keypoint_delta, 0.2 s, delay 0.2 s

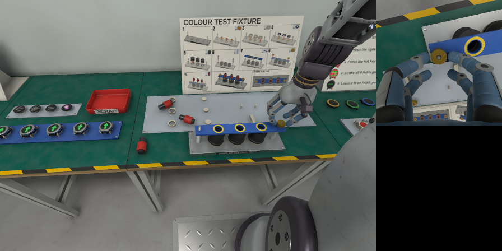R 320 438 389, 0 100 0, -99 0 11, 30, tips 18 -23 147, 18 23 146, -18 23 147, -18 -23 146. Base. Head -4 51. Camera 546, 0 78 63, 100 0 0

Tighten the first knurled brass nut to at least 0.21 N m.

R485500494471499528529500472t500506500i500496500m500495500r500504500 B500500500
